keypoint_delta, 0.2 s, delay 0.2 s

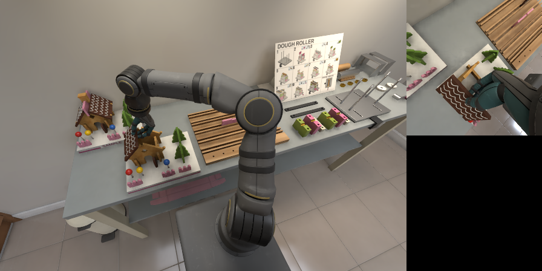R -238 448 361, -67 71 -22, 66 71 26, 3, tips 12 32 104, 18 48 105, 3 48 105. Base. Head -18 52. Camera 1468, 0 79 62, 100 0 0

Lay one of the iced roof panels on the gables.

R501511500502503502496497499t501514495i499491496m501495498 B500500500
